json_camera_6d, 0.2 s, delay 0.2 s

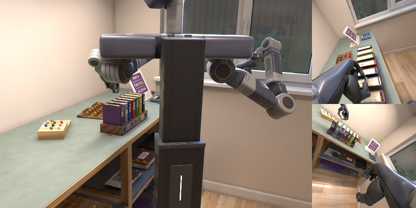R 431 -107 1488, -4 91 40, -72 -31 62, 50, tips 15 14 124, 21 79 125, 4 79 125, -13 80 122, -27 82 109. L -206 -59 1556, 28 94 20, -11 24 -97, 10, tips 17 -29 107, 18 -63 108, 7 -44 63, -10 -42 56, -22 -41 51. Base. Camera 590, 2 -96 -28
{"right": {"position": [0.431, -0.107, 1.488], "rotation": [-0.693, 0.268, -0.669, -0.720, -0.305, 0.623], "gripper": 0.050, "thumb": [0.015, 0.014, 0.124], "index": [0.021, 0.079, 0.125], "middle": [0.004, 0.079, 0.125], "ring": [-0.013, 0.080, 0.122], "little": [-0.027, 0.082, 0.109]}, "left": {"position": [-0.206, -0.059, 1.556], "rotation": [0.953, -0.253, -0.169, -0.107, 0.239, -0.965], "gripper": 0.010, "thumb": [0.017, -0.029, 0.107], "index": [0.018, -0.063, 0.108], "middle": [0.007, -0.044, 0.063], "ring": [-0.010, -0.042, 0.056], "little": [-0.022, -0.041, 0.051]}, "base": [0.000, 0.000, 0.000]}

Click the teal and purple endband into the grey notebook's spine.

{"right": {"position": [0.431, -0.108, 1.488], "rotation": [-0.693, 0.267, -0.669, -0.720, -0.304, 0.624], "gripper": 0.050, "thumb": [0.015, 0.014, 0.124], "index": [0.021, 0.080, 0.125], "middle": [0.004, 0.079, 0.125], "ring": [-0.013, 0.080, 0.122], "little": [-0.027, 0.082, 0.109]}, "left": {"position": [-0.179, -0.030, 1.558], "rotation": [0.888, -0.224, -0.402, -0.345, 0.253, -0.904], "gripper": 0.000, "thumb": [0.018, -0.035, 0.104], "index": [0.019, -0.056, 0.106], "middle": [0.007, -0.044, 0.063], "ring": [-0.010, -0.042, 0.056], "little": [-0.021, -0.041, 0.052]}, "base": [0.000, 0.000, 0.000]}
